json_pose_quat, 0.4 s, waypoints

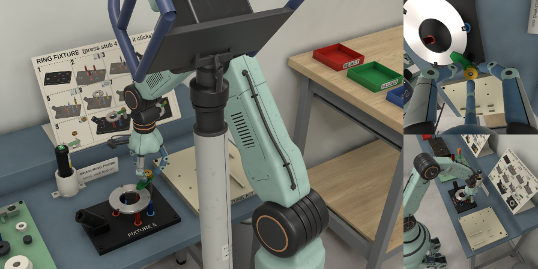R 453 90 83, 0 0 -100, 70 -72 0, 37, tips 0 -27 147, 23 13 146, -23 13 146. Base. Camera -555 562 978, 69 -45 -57, -53 -85 2
{"arm": {"position": [0.453, 0.090, 0.083], "rotation": [0.002, 0.927, 0.376, 0.000], "gripper": 0.037, "thumb": [0.000, -0.027, 0.147], "index": [0.023, 0.013, 0.146], "middle": [-0.023, 0.013, 0.146]}, "base": [0.000, 0.000, 0.000]}

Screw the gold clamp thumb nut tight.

{"arm": {"position": [0.453, 0.089, 0.084], "rotation": [0.000, 0.669, 0.744, -0.001], "thumb": [0.000, -0.027, 0.146], "index": [0.022, 0.013, 0.146], "middle": [-0.024, 0.013, 0.146]}}
